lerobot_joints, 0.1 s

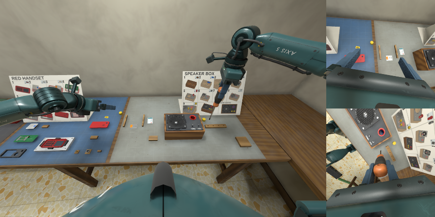R joints 104 46 -95 87 -80 96 -33, 510 -254 291, -1 1 -100, 96 -27 -1, 31. L joints 84 77 -93 120 -122 46 42, 509 297 218, 68 -19 -71, -25 -97 3, 110. Torso joints 439. Base. Head 0 43. Camera 112 0 570, 73 0 -68, 0 -100 0
{"right_j1.pos": 103.9, "right_j2.pos": 45.9, "right_j3.pos": -94.7, "right_j4.pos": 87.0, "right_j5.pos": -79.8, "right_j6.pos": 95.6, "right_j7.pos": -33.3, "right_grip.pos": 28, "left_j1.pos": 84.1, "left_j2.pos": 77.0, "left_j3.pos": -92.6, "left_j4.pos": 120.1, "left_j5.pos": -122.5, "left_j6.pos": 45.7, "left_j7.pos": 42.2, "left_grip.pos": 100, "t1.pos": 439.2, "forward.pos": 0.0, "left.pos": 0.0, "turn_left.pos": 0.0, "pan.pos": 0.1, "tilt.pos": 43.0}

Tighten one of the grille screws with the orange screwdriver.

{"right_j1.pos": 104.6, "right_j2.pos": 40.6, "right_j3.pos": -93.8, "right_j4.pos": 89.1, "right_j5.pos": -78.1, "right_j6.pos": 95.5, "right_j7.pos": -25.7, "right_grip.pos": 20, "left_j1.pos": 84.1, "left_j2.pos": 77.1, "left_j3.pos": -92.5, "left_j4.pos": 120.1, "left_j5.pos": -122.3, "left_j6.pos": 45.7, "left_j7.pos": 42.1, "left_grip.pos": 100, "t1.pos": 438.4, "forward.pos": 0.0, "left.pos": 0.0, "turn_left.pos": 0.0, "pan.pos": 0.1, "tilt.pos": 43.0}
